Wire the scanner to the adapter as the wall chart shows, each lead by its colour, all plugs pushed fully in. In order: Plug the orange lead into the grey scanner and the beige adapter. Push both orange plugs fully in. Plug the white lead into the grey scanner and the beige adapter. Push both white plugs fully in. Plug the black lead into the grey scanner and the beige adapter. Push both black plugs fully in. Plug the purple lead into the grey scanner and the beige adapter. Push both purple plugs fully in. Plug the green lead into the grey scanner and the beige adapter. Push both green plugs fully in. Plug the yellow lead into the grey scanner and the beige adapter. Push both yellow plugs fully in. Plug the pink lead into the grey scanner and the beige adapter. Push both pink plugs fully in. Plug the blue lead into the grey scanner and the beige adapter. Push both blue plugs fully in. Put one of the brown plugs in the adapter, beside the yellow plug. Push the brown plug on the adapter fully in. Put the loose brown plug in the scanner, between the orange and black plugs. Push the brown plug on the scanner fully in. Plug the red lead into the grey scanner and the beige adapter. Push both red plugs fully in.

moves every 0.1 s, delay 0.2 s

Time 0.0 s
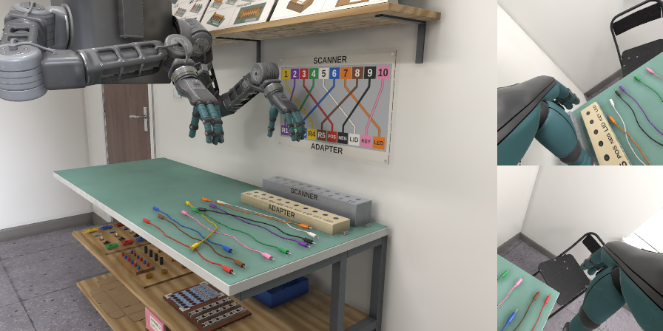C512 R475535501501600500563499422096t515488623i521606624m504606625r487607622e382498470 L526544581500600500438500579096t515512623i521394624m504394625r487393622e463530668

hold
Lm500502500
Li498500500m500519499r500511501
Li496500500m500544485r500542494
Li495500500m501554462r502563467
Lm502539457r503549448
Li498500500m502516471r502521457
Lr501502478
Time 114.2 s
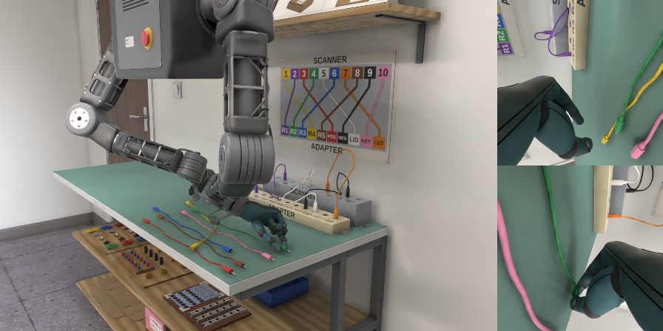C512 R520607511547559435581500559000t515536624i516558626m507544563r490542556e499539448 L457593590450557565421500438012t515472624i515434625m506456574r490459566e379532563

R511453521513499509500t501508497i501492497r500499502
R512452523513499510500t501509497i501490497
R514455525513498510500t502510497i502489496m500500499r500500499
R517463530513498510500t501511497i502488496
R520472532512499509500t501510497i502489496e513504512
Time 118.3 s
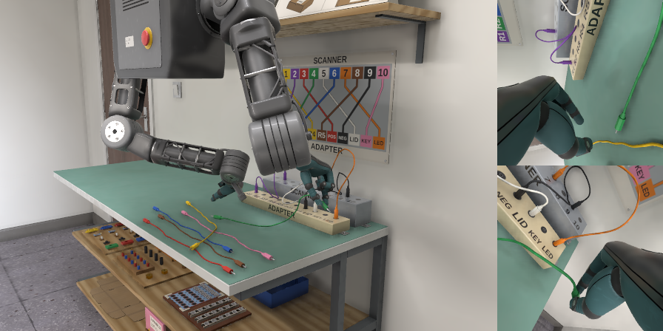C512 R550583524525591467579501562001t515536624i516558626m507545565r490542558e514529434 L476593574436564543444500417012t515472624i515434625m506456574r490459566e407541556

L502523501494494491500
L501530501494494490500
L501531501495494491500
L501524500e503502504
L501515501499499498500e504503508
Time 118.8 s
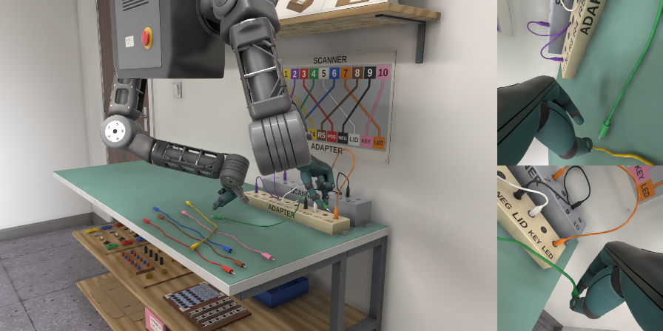C512 R550583524525591467579501562001t515536624i516558626m507545565r490542558e514529434 L477604574442574533451500413012t515472624i515434625m506456574r490459566e408540555

L500507501
L499503500
Lt501497500i500501500
Lt502492499i501506499m500500498r500500498
Lt502487497i502511497m500500497r500500497
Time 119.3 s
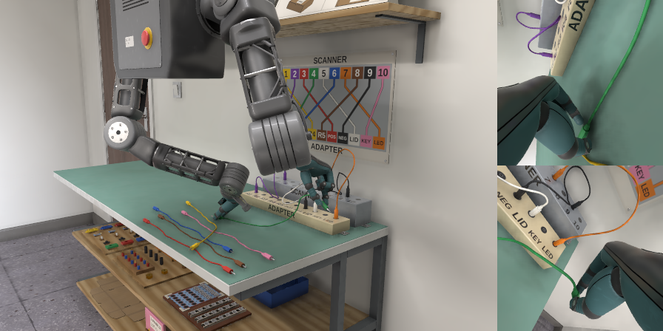C512 R550583524525591467579501562001t515536624i516558626m507545565r490542558e514529434 L477609574443576531453501412012t514473624i515435625m506456574r490459566e409541557

L499502499m500500497
L499501498t502492498i502511498m500500497r500500497
Li501508498m500500497r500500497
Li501509498m500500497
L498501498t500495498i501510497m500500497r500499497
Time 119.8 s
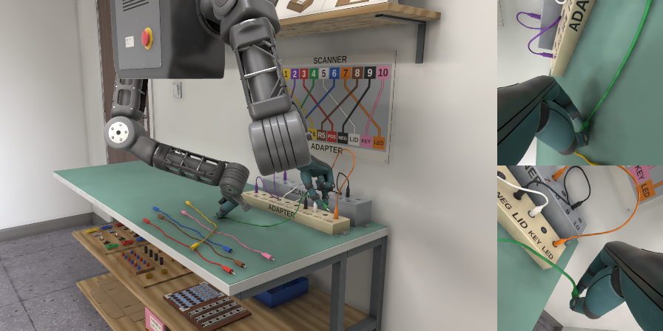C512 R550583524525591467579501562001t515536624i516558626m507545565r490542558e514529434 L478609574444576531453501412000t516462622i516439624m507456570r490459562e409541557

Lm500500497
Lm500500497r500499497
Lm500500497
Lr500499498
R500499500 Lm500499498r500499498
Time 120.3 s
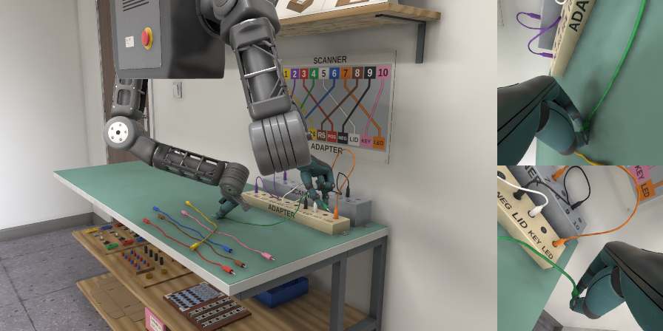C512 R550583524525591467579501562001t515536624i516558626m507545565r490542558e514529434 L477609574444577531453501412000t515462622i516440624m507456564r490458557e409541557

R499496501501501500500 L500496498498501499500
R498492504503502501500 L502490498495502497500
R497490512506504502500 L506480504491505494500t501495499i501506498
R497489522509507502500 L511472511487507490500t500499501i500502500
R497492534512509502500 L515466521483508487500i500501500m500500502r500500501e475498522
R498496542513510503500 L518464527481509486500t500499500r500501502e478500539
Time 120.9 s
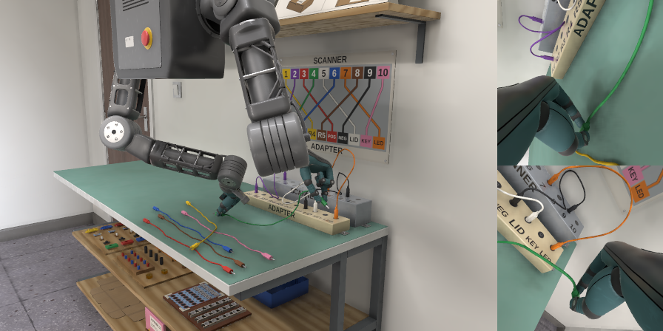C512 R549580528522593471582498558001t515536624i516558626m507545565r490542558e512532437 L480603574450583526448495415000t515463623i516441624m507455563r490457556e402540559

R499498546514511503500 L520463531480510485500t500497499i500503499e482499543
R500499547514511503500 L520465532480510484500t501496499i501506499r500500501e484496535
R499499545514510503500t502508498i501492498 L519470530480510484500t500496499i501506499r500499499e486495530
R499499537512508502500t502510497i502490497 L515479523484508487500t500501502i500500502m499501510r500502509
R500499519507504501500m500500499r500501499 L508491512492504493500t499501502i499499502
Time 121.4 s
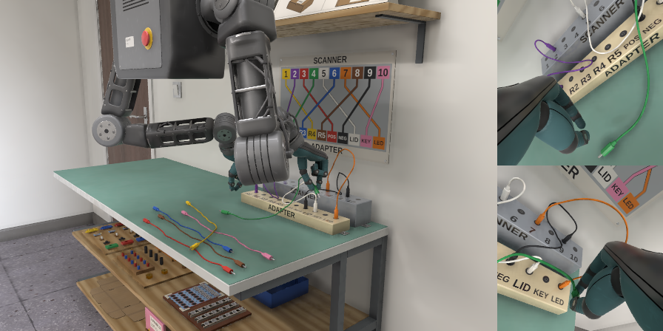C512 R548578549514598490591491541001t515536624i516558626m507545565r490542558e506540453 L489586587475597502433484428000t516461623i516443624m507455564r490458557e394540575

Rt501506498i501493497r500500499 Lt500500501i500501501
R500500497500500500500i501493498 L500502497499500500500t500496500i501505500m500500502
R500500500m500500501r500499501 Lt500498499i501503499
Ri501493498 Lt500493498i501508497m500500498r500500498
Lt501487496i502514495m500500497r500500497
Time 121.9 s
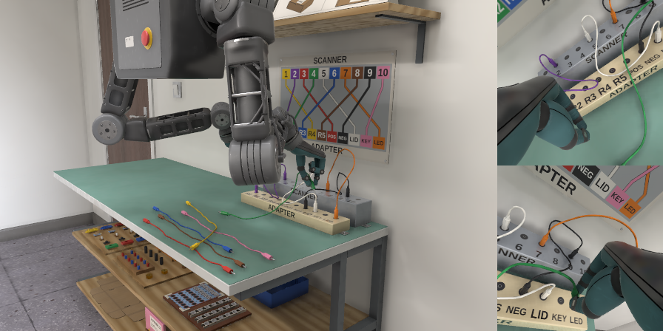C512 R548578559511599500594489533001t516536624i516558626m507545565r490542557e504542461 L494581592486598489425482436000t515460624i516446626m506456574r490460566e391538581

Lt501491498i501506498m500500497
L500500500t500495499i500501500m500500497r500500497
Lt500497499i500498500m500500499r500499499
Lt500496499i501500500m500500501r500500501
Lt501494498i501503499r500500501
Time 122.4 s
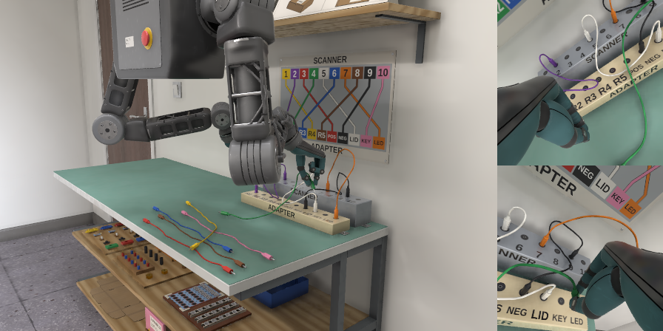C512 R548578559511599500594489533001t516536624i516558626m507545566r490542558e504542461 L494581592486598489425482436000t515460625i517450625m506456571r490460563e391538581

Lt500496499i500501500
Lm500500501r500500501
Lt500495498i500502499
Lt501494498i501504498m500500499r500500499
Lm500500498
Lt501497499i500499500m500500499
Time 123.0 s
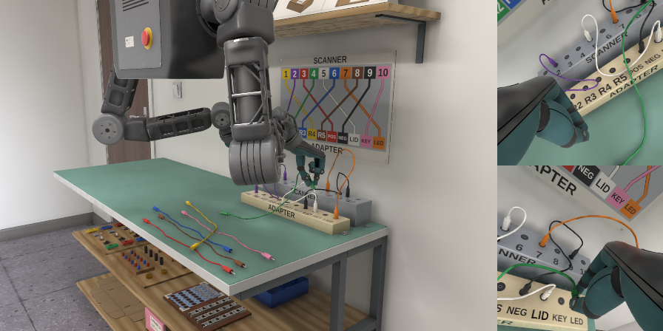C512 R548578559511599500594489534001t516536624i516558626m507545566r490542558e504542461 L494581592486598489425482436000t514460625i517448626m506456572r490460564e391538581

Lt500498499m500500501r500500501
Lm500500502r500500502
Lt501496499m500500502
Li500499500
hold
Lt500496499
hold
Lt500497499
Li500498500
hold
hold
Li500499500
hold
hold
Rt500507498
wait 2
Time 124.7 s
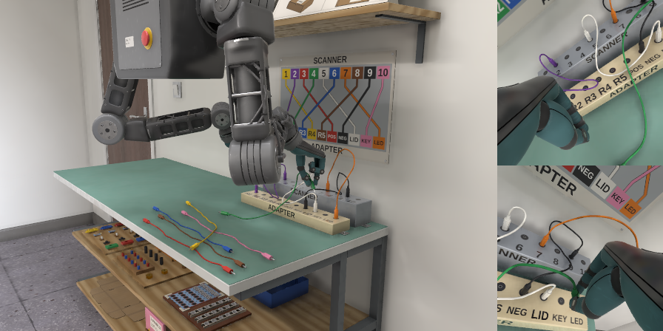C512 R548578559511599500594489534001t516536624i516558626m507545566r490542558e504542461 L494581592486598489425482436000t514461625i518450625m506456573r490460565e391538581

hold
hold
hold
hold
hold
hold
hold
hold
Li500498500
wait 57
Li500498500
hold
hold
hold
hold
hold
L498501498503499502500t500498499i500497501
L496502495507499505500t500504499i499491501m500500501r500500501
L494505491512498509500t500512500i498482502
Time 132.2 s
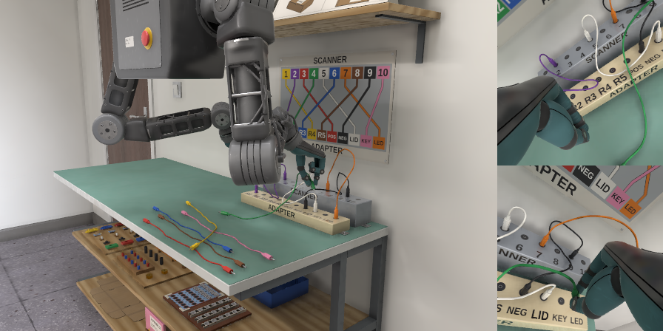C512 R548578559511599500594489533000t515536624i516558626m507545566r490542558e504542461 L494581592486598489425482436000t514461625i518450625m506456573r490460565e391538581

L491507489516497513500t500513500i497481501m500500501
L490509487519496515500i498486500
L490510487521495516500i499497497
L490513488521495516500t501500500
L490515489521496516500
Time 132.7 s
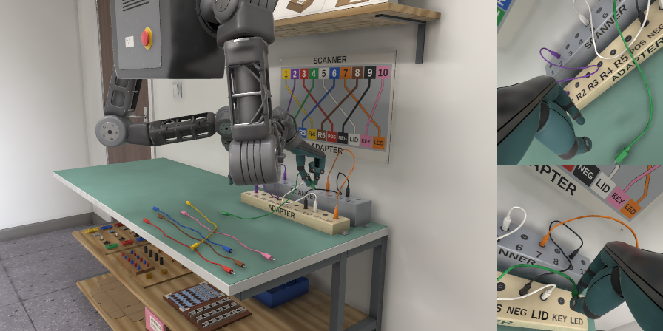C512 R548578559512599500594489533000t515536624i516558626m507545566r490542558e504542461 L488584588466593514433486427015t514474624i515431627m506456574r490460566e399541574

L491516489520496515500
L492515490518496514500
L494511493514497510500
L496507496509498507500t500499500
L497504498504499504500
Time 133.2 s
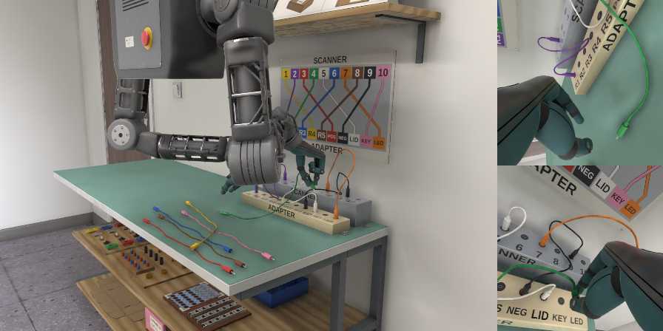C512 R548578559512599500594489533000t515536624i516558626m507545566r490542558e504542461 L482591583441569541442498419014t515473624i515433625m506456574r490460566e411543568

hold
L500500500
hold
L500502500
L501513500500499500500
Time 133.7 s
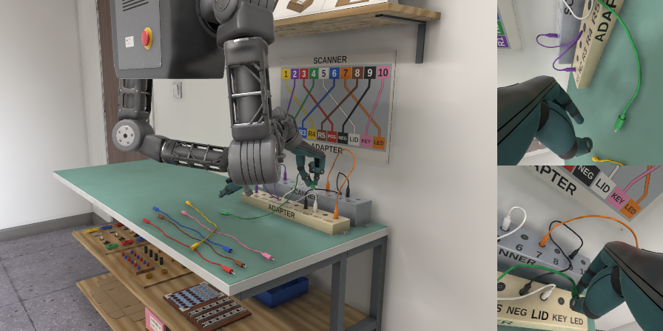C512 R548578559511599500594489533000t515536624i516558626m507545566r490542558e504542461 L482592583437564544443500418013t515472624i515433625m506456574r490460566e412543567

L503525501500498500500
L503531501500498500500
L502531501
L501524500e509501501
L500516500e506500502
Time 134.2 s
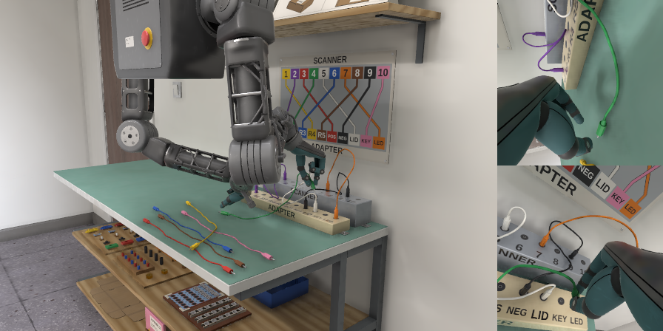C512 R548578559512599500594489533000t515536624i516558626m507545566r490542558e504542461 L483603583436564542445500417013t515472624i515433625m506456574r490460566e416544566

L500507500e503500501
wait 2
L500500500
Lt500496500i500503500
L500501501500499500500
L499502502t500496500
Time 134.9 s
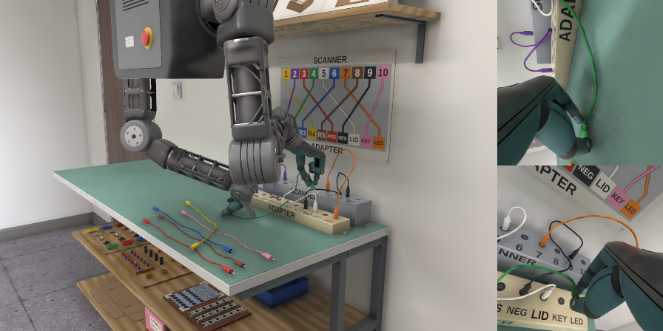C512 R548578559511599500594489533000t515536624i516558626m507545566r490542558e504542461 L483609583436564542445500417013t515472624i515433625m506456574r490460566e419544566

Lt500497500i500504500
Lt500497500
Lt500496500i500504500
L498502500i501505500
Lt500496500i501506500
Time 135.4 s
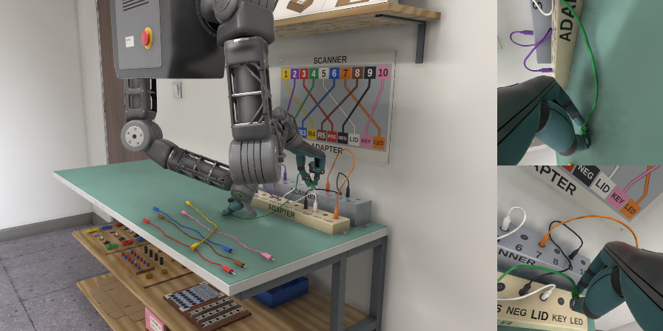C512 R548578559512599500594489533000t515536624i516558626m507545566r490542558e504542461 L483609583436564542445500416006t515467624i515436626m506456574r490460566e419544566

Lt500496500i501508499
Lt500496500i501509499
R499499500 L497502499499500500500t500501500i501509499
R498497501 L498498498497501499500t501497499i501508498
R498494502501501500500 L500492498495502498500t502492497i502512496m500500498r500500498
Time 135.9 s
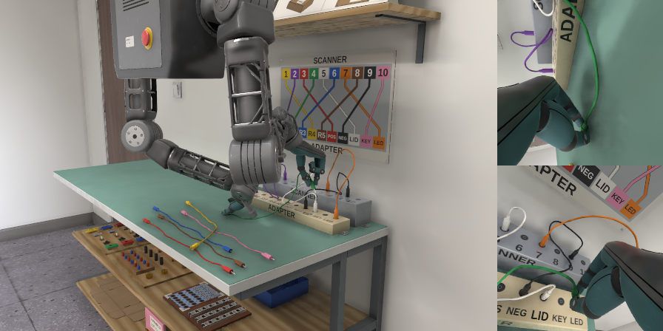C512 R548578559512599500594489533000t515536624i516558626m507545566r490542558e504542461 L483609583436564542445501416000t514463625i515439627m506456574r490460566e419544566

R497491505503502501500 L505480502491504494500t502487496i502511496m500500497r500500497
R498489510505503501500 L510471508487506491500t501491497i501506497m500500497
R498491518506505501500 L513465516483507488500i501506498m500500497r500500497
R498495525508506502500e503503520 L515463522481508486500t500491497i501507497m500500497r500500497
R498498530509507502500e516502520 L516462525480509486500i502510497m500500497
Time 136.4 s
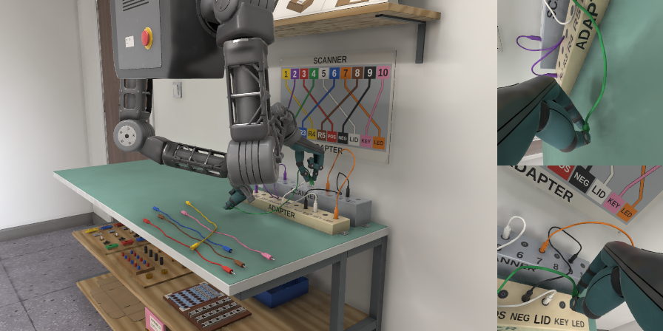C512 R547574562511599504595489531000t515536624i516558626m507545566r490542558e503543463 L485602584444575536440494420000t515464624i516442626m506456571r490460563e411543569

R500500530509508502500e522500521 L517463525480509485500t501490497i502511496m500500497r500499497
R500500531510508502500e523498521 L517468524479509485500t501489496i502512496m500500497
R499500531510507503500e522497521 L515474524479509485500t501487496i502513496m500500497r500499497
R499499531510508503500e521497522 L515481524479509485500m500500497r500499498
R500498531511508503500e518496523 L514487523479509485500
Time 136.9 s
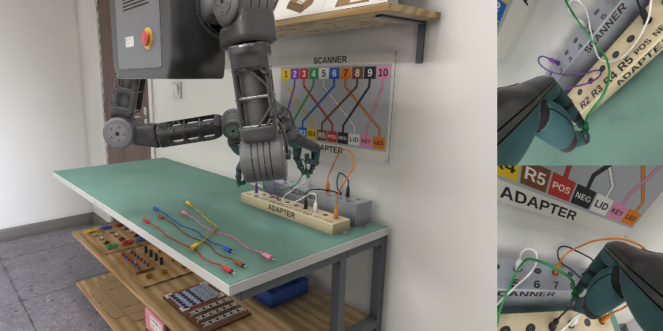C512 R546573578509598519598488516000t515536624i516558626m507545566r490542558e510543474 L495583595471595511425485436000t515463624i516442626m506456567r490459558e400541580

R499498532511508503500e507497523 L514489523479508485500t502488496m500499498r500499499
R499498531511508502500e496499524 L514490522479508485500
R499498531512509502500e491499524 L514491523479509485500
R499499531512509503500 L514492523479509485500
R499500530511508503500 L514496522480508486500
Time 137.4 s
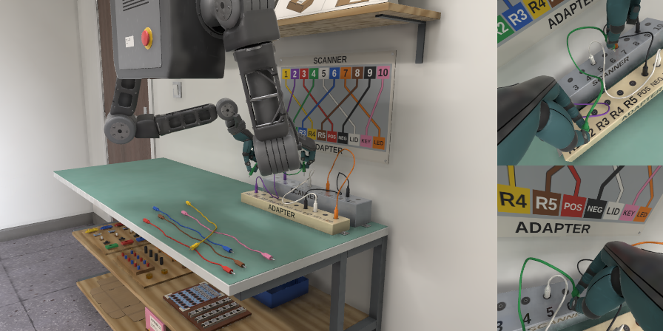C512 R545572596508593536600492499000t515536624i516558626m507545566r490542558e516542487 L504575606497597476411486456000t515462624i516441626m506455563r490457556e395538593

R499502528510507502500 L512503519482507488500
R500508522508506501500e501496517 L510515515486505490500t501490497i501512496
R500514516506505501500e509495513 L507527510490503492500t501489496i501513495
R501518510504503501500e507496509 L505534506493502495500t501488496i502513495
R499519507503502501500e506497506 L504534504495502497500
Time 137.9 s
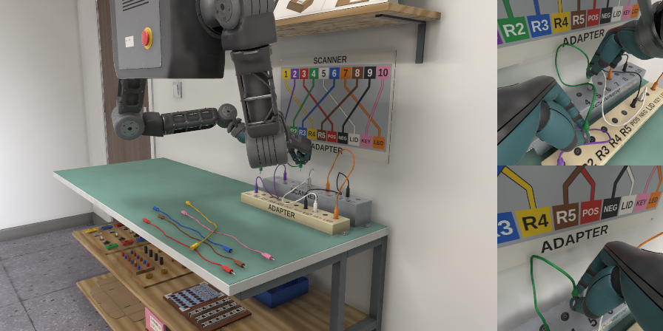C512 R545573613511584553598498483000t515536624i516558626m507545566r490542558e513540500 L511577616513582444404497474000t515462624i516441626m506455563r490457556e400537603

R499515506e508497505 L502527503497501498500t502488496
R501510503501501500500e507498504 L501518502498501498500t501488496i502514495
R500505501e504499502 L501509501
Lt501492498i502510497
Lt500495499i501507498m500500501r500500501
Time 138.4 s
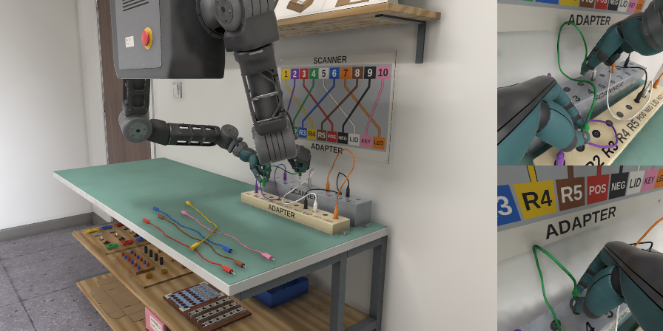C512 R545581616512582556598499480000t515536624i516558626m507545566r490542558e516538503 L513590618515576437403500477000t515463624i516442626m506455563r490457556e405538602

Lm500501502
Lt501494498r500501502
Lm500501502
R501501500 L499501500
R503505500 L499504501
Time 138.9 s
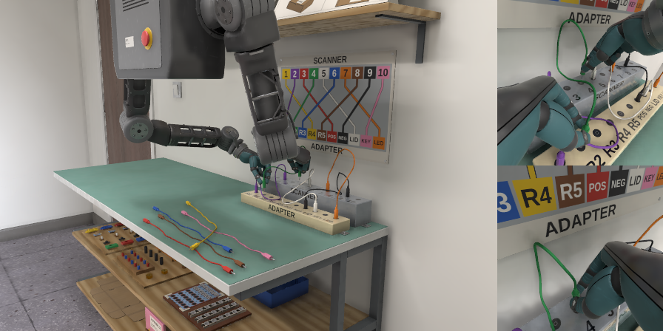C512 R545581616512582556598500480000t515536624i516558626m507545566r490542558e516538503 L513590618515577437403500477000t515464625i516442626m506456565r490457557e405538602

R505508500 L500507502
R504508500 L501506501
R502506500t500505499i501491498 L500505500
R500504500 L500504500
R499503501 L500504500
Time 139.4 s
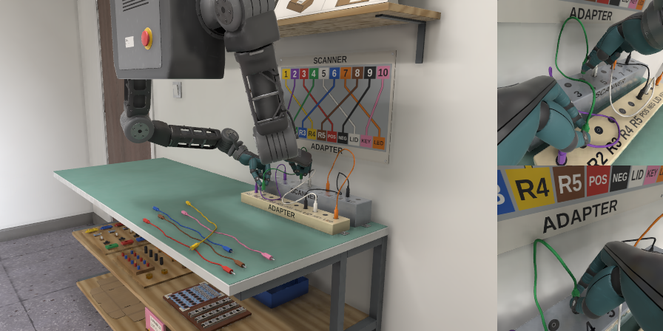C512 R546584616512582556598499480000t515536624i516558626m507545566r490542558e516538503 L513593618515577437403500477000t515464624i516442626m506456566r490458558e406539602

R500503501
R500503500 L500502500
hold
Rt501509498i502490497
Rt501510497i502489496
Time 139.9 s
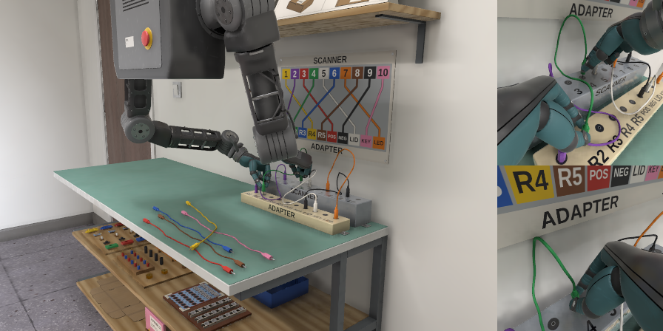C512 R546585616512582556598499480001t515534625i516557626m507545566r490542558e516538503 L513594618515577437403500477000t515464624i516442626m506456566r490458558e406539602

Rt501512497i502488496m500500498r500501499
Rt501515495i502485494r500501498 Lt500492498i501509498r500500501
Rt501519493i503481492 Li501510497
Rt502519493i504480492m500500499 L499501500i502510497m500499499r500500499
Lt501491497
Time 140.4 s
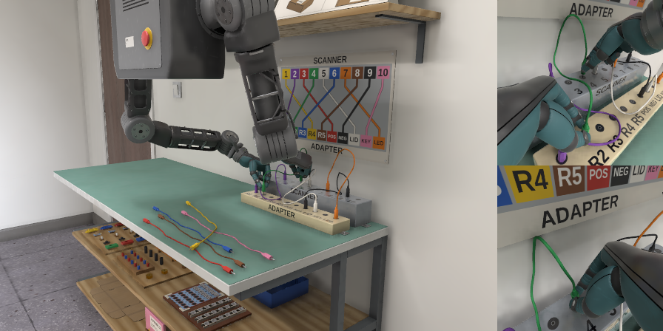C512 R546585616512582556598499480000t515535625i516556626m507545564r490542557e516538503 L513594618515577437403500477000t515464624i516442626m506456566r490458558e406539602

Rr500501499 Lm500499499r500499498
Lm500500499
hold
hold
hold
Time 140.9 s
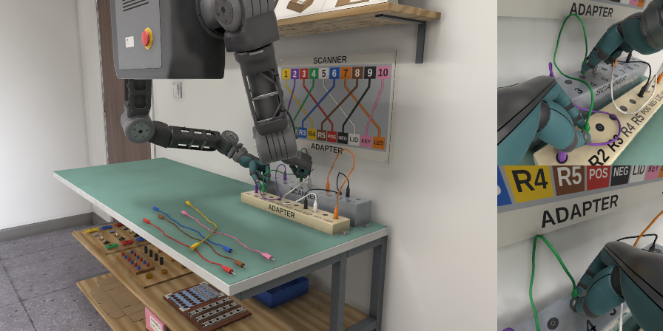C512 R546585616512582556598500480000t515536624i516556626m507545563r490544556e516538503 L513595618515577437403500477000t516464624i516443626m506455564r490457557e406539602

L499502499
hold
Lt500490497i501510496m500500499
Lt500488497i501512496
Lt501486496i502514495
Lt501484495i503515495r500500499
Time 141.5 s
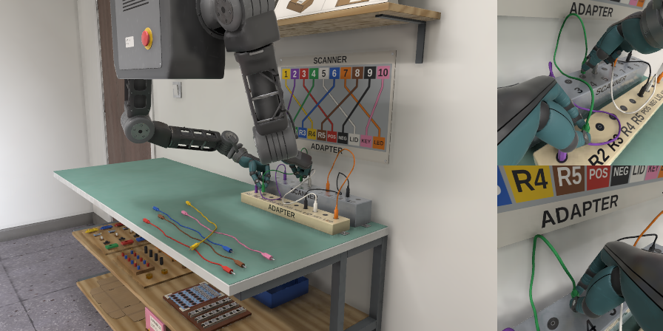C512 R546585616512582556598500480000t515536624i516556626m507545563r490544556e516538503 L513595618515577437403500477000t515464624i516443626m506455564r490457557e406539601

Lt501483494i503517494
Lt502481493i503519492
L500501500
hold
L501501500499500503500
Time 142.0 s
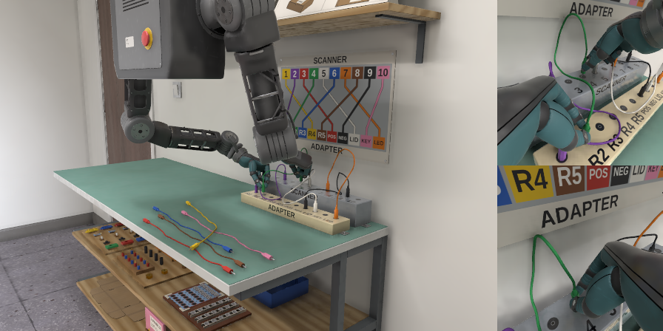C512 R546585616512582556598500480000t515536624i516556626m507545563r490544556e516538503 L513595618515577437403500477000t515463625i517443626m506455563r490457556e406539601

R499502500500500499500 L502501499499500505500
R499503500 L502502499
R499504499 L500503499
R499505499 L499503499
R500506499 L499503499
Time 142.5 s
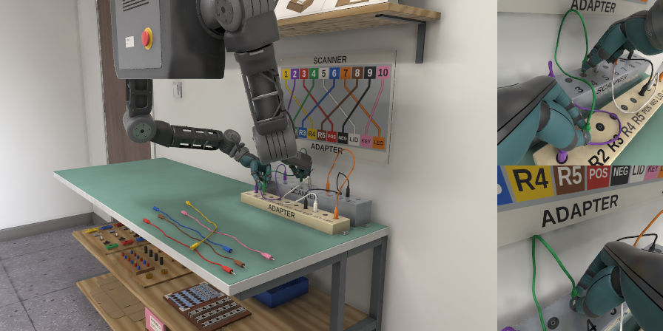C512 R546586616513582556598499480000t515536624i516556626m507545563r490544556e516538503 L514595618512577437403496477000t516463625i517443626m506455563r490457556e407539603

hold
hold
R499501499 L500501499
R499500500
L500500499
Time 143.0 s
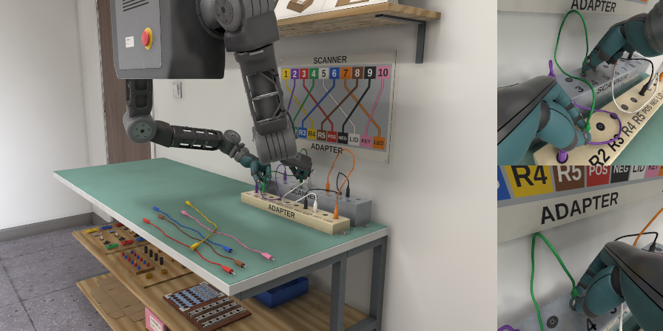C512 R546587616513582556598499480000t516536624i516556626m507545563r490544556e516538503 L514595619512577437403496477000t516463625i517443626m506455563r490457556e408539603

hold
hold
L499501500t500488496i501512496m500499499
Rt501513496i502485495m500501499 L499502500500500499500t500491497i501509497
Rt501509498i502489497 L499504499t500490497i501510497
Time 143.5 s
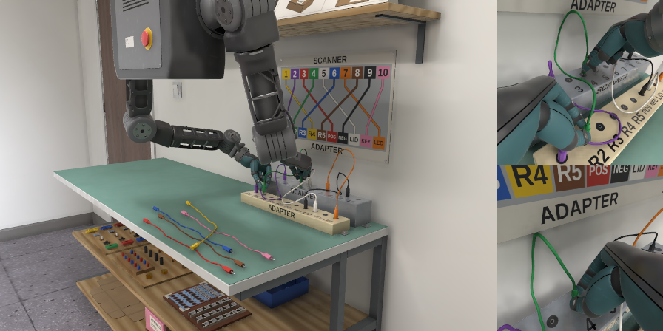C512 R546587616513582556598499480000t515536624i516556626m507545563r490544556e516538503 L514595618512577437403496477000t516463625i517443626m506455563r490457556e408539603

L498505499t500488496i501512496
Rt501512497i502487496 L498507499t500486496i501514495
Rt501514495i502485494 L499507499t501484495i503516494
Rt501516495i502483494 L499505498t501483494i503518493
Rt501518494i503481493 Lt500481493i503519492
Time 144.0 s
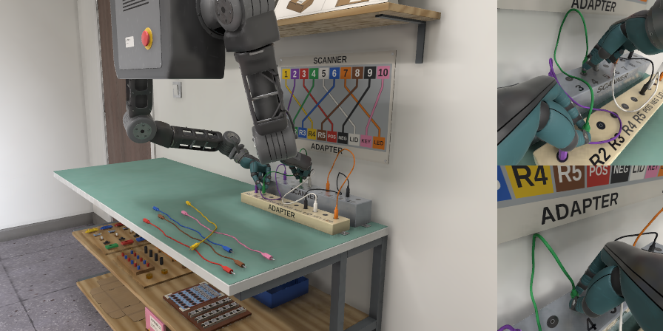C512 R546586616513582556598499480001t515535625i516556627m507546562r490544556e516538503 L514596619513576437403497477000t517463625i516443626m506454562r490457556e408539602

Rt501516495i503483494 L499503498
Rt502518494i504481493 L500501498
Rt502519493i504479492
Rt502517494i502481492
Rt502515495i500483493
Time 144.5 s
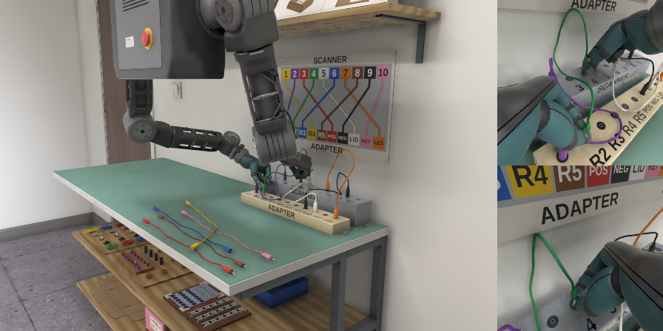C512 R546587616513582556598499480000t515536625i520556627m507546562r490544556e516538503 L514596618513576437403497477000t517463625i516444626m506454562r490457556e408539602

Rt502517494i501481492
R501500500t502515495i498483493
Rt502517494i500481492
Ri500480492 Li503518493m500501500
R501501500t502512496i501486495m500499503r500499502 L500501499t500487495i502513495m500501503r500501502
